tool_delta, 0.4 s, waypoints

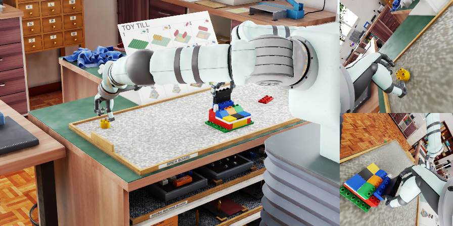R 179 621 1723, -1 100 4, -79 2 -61, 37, tips 13 8 99, 12 77 100, 5 38 53. L -199 689 1653, 0 100 0, 62 0 -79, 29, tips 13 -11 91, 13 -68 91, 6 -36 62. Camera 723, 0 37 93, 100 -1 0

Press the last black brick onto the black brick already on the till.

R500500500500500500501t500499503i500501502m500500500 L499499500t500500500i500500500m500500499
